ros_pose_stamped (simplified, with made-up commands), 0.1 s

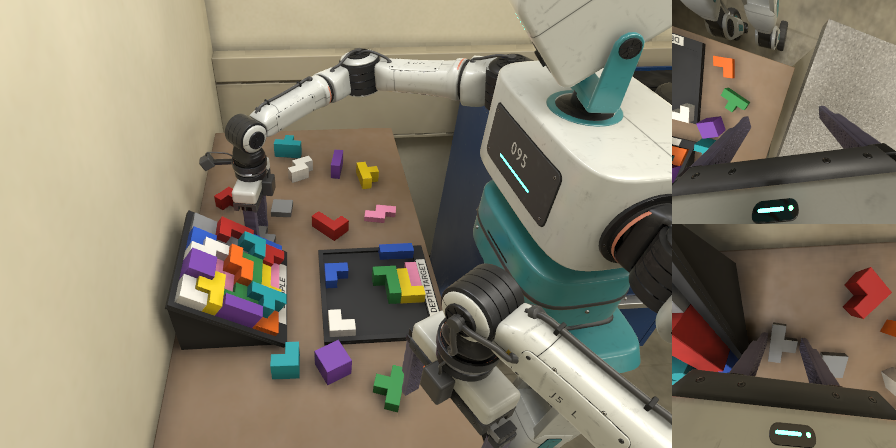R 550 -268 14, 0 0 -100, -29 -96 0, 60. L 329 282 138, 0 0 -100, -34 94 0, 128. Base. Camera 526 560 778, -13 -73 -67, -99 17 1
right_pose: {position: {x: 0.5504, y: -0.2682, z: 0.0143}, orientation: {x: 0.989, y: -0.145, z: 0.001, w: 0.000}}
right_gripper: {position: 0.0605}
left_pose: {position: {x: 0.3293, y: 0.2818, z: 0.1384}, orientation: {x: 0.174, y: -0.985, z: -0.001, w: 0.000}}
left_gripper: {position: 0.1280}
base: {forward: 0.0000, left: 0.0000, turn_left: 0.000}

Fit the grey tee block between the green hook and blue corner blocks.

right_pose: {position: {x: 0.5504, y: -0.2681, z: 0.0143}, orientation: {x: 0.989, y: -0.145, z: 0.001, w: 0.000}}
right_gripper: {position: 0.0385}
left_pose: {position: {x: 0.3294, y: 0.2820, z: 0.1383}, orientation: {x: 0.174, y: -0.985, z: -0.001, w: 0.000}}
base: {forward: -0.0001, left: 0.0000, turn_left: 0.000}
